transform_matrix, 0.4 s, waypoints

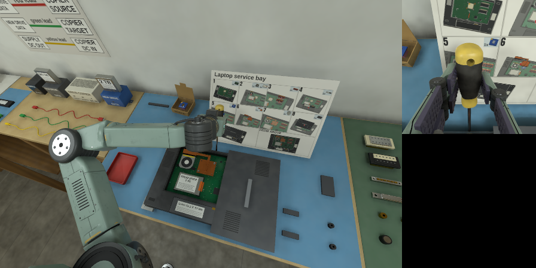R 743 -109 1026, 75 0 -67, 0 -100 0, 32. Base. Camera 342 -226 1562, 50 25 -83, 28 -95 -12
matrix: 0.666 0.001 0.746 0.743 0.002 -1.000 -0.001 -0.109 0.746 0.002 -0.666 1.026; gripper: 0.032
base: 0.000 0.000 0.000

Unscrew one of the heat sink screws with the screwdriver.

matrix: 0.846 0.001 0.534 0.730 0.003 -1.000 -0.002 -0.111 0.534 0.003 -0.846 1.034; gripper: 0.000
